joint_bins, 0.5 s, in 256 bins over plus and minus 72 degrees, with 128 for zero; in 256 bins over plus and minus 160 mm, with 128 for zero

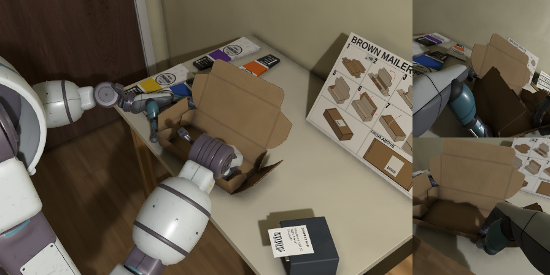R joints 10 13 -10 119 24 -81 24, 522 -93 827, -16 37 -91, 99 5 -15, 0, tips 19 45 153, 27 61 153, 6 66 152. L joints 7 37 -18 105 72 -28 28, 574 141 830, 10 -87 -49, -99 -12 1, 119, tips 20 40 136, 30 -152 139, 6 -151 141. Torso joints 549. Base. Camera 26 -799 1762, 42 61 -67, 79 -61 -7

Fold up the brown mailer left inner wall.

128 128 128 128 128 128 128 0 128 128 128 128 128 128 128 128 128 126 128 129 130 127 128 129 255 128 135 122 128 131 130 128 142 136 128 128 128 128
